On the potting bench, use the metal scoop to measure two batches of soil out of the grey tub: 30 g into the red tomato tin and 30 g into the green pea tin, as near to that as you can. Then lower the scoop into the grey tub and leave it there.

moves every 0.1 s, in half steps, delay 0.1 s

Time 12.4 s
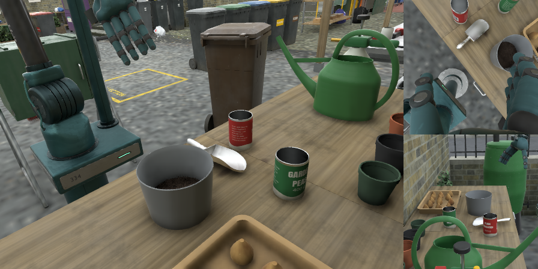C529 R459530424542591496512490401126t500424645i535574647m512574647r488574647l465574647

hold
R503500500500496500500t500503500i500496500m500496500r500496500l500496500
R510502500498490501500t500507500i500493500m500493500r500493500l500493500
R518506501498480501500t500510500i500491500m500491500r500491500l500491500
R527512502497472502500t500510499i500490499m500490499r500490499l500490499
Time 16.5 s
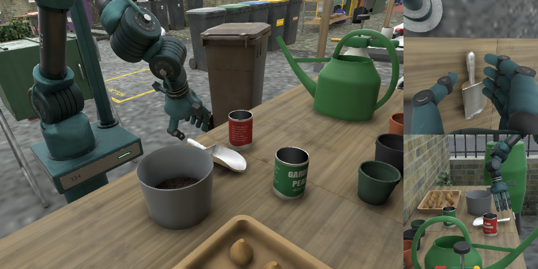C529 R483590426507592539568467566042t500468645i535529646m512529646r488529646l465529646

hold
R500502500t500503500i500499501m500499501r500499501l500499501
R504516505t500505500i500496501m500496501r500496501l500496501
R507530512
R512546518t500505499i500498500m500498500r500498500l500498500
R513554520t500513497i500495499m500495499r500495499l500495499
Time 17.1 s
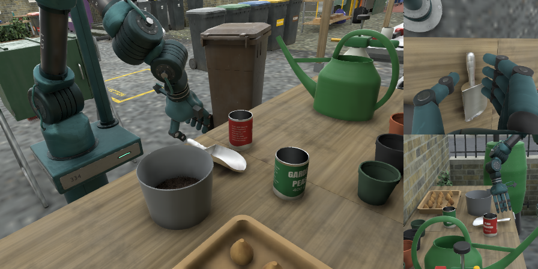C529 R484593428507592539568467566036t500472645i535526647m512526647r488526647l465526647

R514554517t500501500i500499500m500499500r500499500l500499500
R511548514
R509538511
R506528508
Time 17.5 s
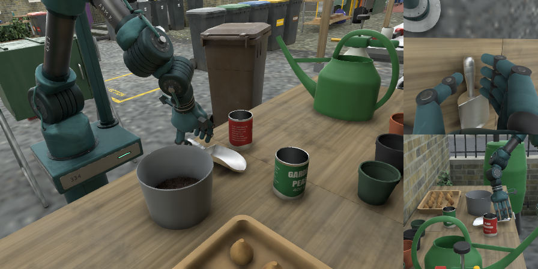C529 R487603431507592539568467566030t500476644i535524647m512524647r488524647l465524647

hold
hold
R500500500
hold
hold
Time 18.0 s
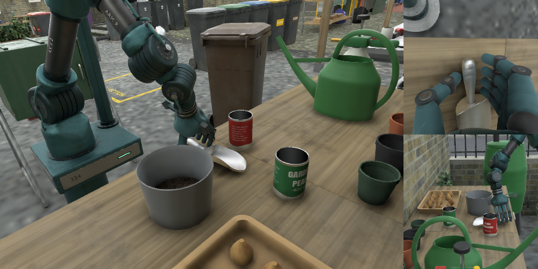C529 R487606432507592539568467566032t500474644i535524647m512524647r488524647l465524647

R502500499
R503500498t500501500i500499500m500499500r500499500l500499500
Rt500504500i500495500m500495500r500495500l500495500
Rt500505500i500494500m500494500r500494500l500494500
Rt500505500i500494500m500494500r500494500l500494500
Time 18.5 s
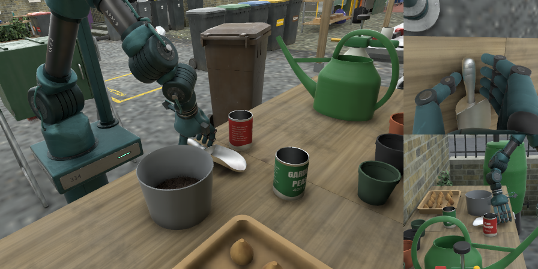C529 R488606431507592539568467566028t500475644i535522647m512522647r488522647l465522647

Rt500505500i500494500m500494500r500494500l500494500
Rt500505500i500494500m500494500r500494500l500494500
Rt500505500i500494500m500494500r500494500l500494500
Rt500500499i500494500m500499500r500497500l500494500
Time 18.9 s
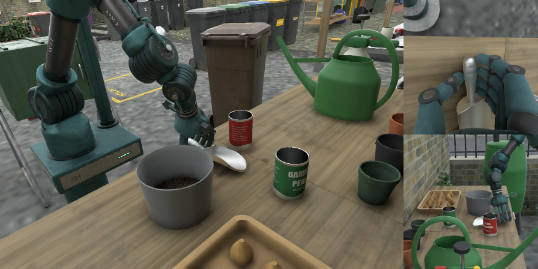C529 R488606431507592539568467566018t500480645i535515647m512516647r488516647l465515647

Rt500500499i500494499m500500499r500499499l500494499
Rt500503499i500499499m500497499r500497499l500499499
Rt500514495i500497498m500493498r500494498l500496498
Rt500524490i500493497m500489497r500490497l500493497
